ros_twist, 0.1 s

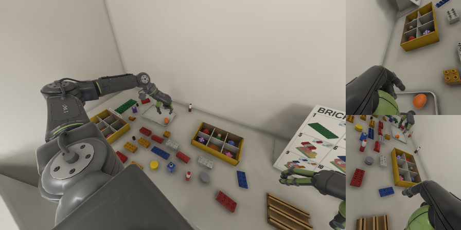R 383 -164 150, 0 1 -100, 35 94 1, 96, tips 15 -12 123, 23 101 126, 6 106 125, -10 41 66, -21 39 60. L 423 433 78, 0 0 -100, -66 75 0, 27, tips 16 -17 124, 15 -76 125, 7 -43 74, -10 -40 66, -21 -39 59. Base. Head 43 43. Camera 82 57 534, 54 49 -69, 68 -74 0

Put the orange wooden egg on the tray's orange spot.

right_twist: {linear: {x: 0.000, y: 0.000, z: 0.000}, angular: {x: 0.00, y: 0.00, z: 0.00}}
right_gripper: {position: 0.096}
right_thumb: {thumb_x: 0.000, thumb_y: 0.000, thumb_z: 0.000}
right_index: {index_x: 0.000, index_y: 0.000, index_z: 0.000}
right_middle: {middle_x: 0.000, middle_y: 0.000, middle_z: 0.000}
right_ring: {ring_x: 0.000, ring_y: 0.000, ring_z: 0.000}
right_little: {little_x: 0.000, little_y: 0.000, little_z: 0.000}
left_twist: {linear: {x: -0.009, y: -0.021, z: -0.041}, angular: {x: 0.00, y: 0.00, z: 0.00}}
left_gripper: {position: 0.027}
left_thumb: {thumb_x: 0.000, thumb_y: 0.000, thumb_z: 0.000}
left_index: {index_x: 0.000, index_y: 0.000, index_z: 0.000}
left_middle: {middle_x: 0.000, middle_y: 0.000, middle_z: 0.000}
left_ring: {ring_x: 0.000, ring_y: 0.000, ring_z: 0.000}
left_little: {little_x: 0.000, little_y: 0.000, little_z: 0.000}
cmd_vel: {linear: {x: 0.000, y: 0.000}, angular: {z: 0.00}}
head: {pan: 0.00, tilt: 0.00}
